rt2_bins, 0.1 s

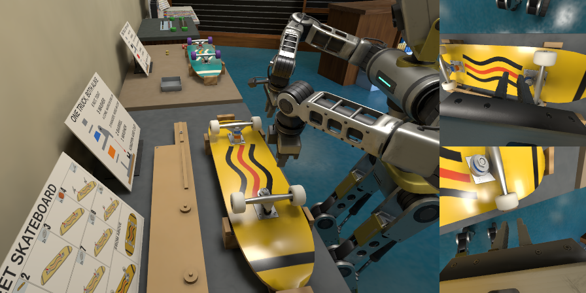R 424 -124 177, 10 -37 -92, 21 -90 38, 19. L 429 207 205, 0 -30 -95, 0 95 -30, 19. Base. Camera 559 812 645, 4 -83 -56, -100 -4 -1

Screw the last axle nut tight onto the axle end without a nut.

0 128 128 128 128 128 128 211 128 128 128 128 128 128 211 128 128 128
